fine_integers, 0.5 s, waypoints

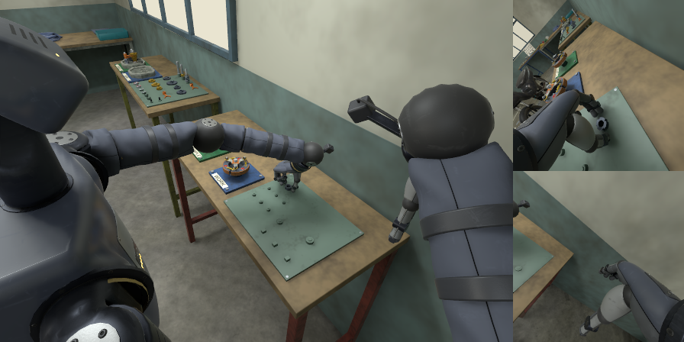R 506 -275 356, 0 0 -100, 100 0 0, 96, tips 15 -12 123, 21 106 124, 4 106 125, -13 107 122, -28 104 102. L 671 210 15, 0 -1 -100, 2 -100 1, 39, tips 15 -20 124, 24 -74 125, 6 -74 125, -10 -40 66, -21 -39 60. Base. Camera 130 -389 672, 45 67 -60, 83 -56 0
50577,-27511,35562,-22170,-22235,58,9600,1494,-1207,12305,2112,10565,12424,395,10633,12532,-1255,10669,12163,-2815,10436,10223,67093,20992,1535,31350,389,-33,3868,1531,-2020,12428,2355,-7374,12481,590,-7402,12511,-985,-4001,6638,-2133,-3901,6003,0,0,0

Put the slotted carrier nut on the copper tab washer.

50580,-27515,35573,-22169,-22234,58,9600,1492,-1200,12307,2112,10562,12425,393,10631,12533,-1256,10665,12164,-2815,10434,10224,67103,21019,1532,31355,392,-21,2730,1542,-2690,12428,2354,-6868,12481,588,-6608,12513,-978,-4023,6593,-2097,-3980,5961,5,0,0
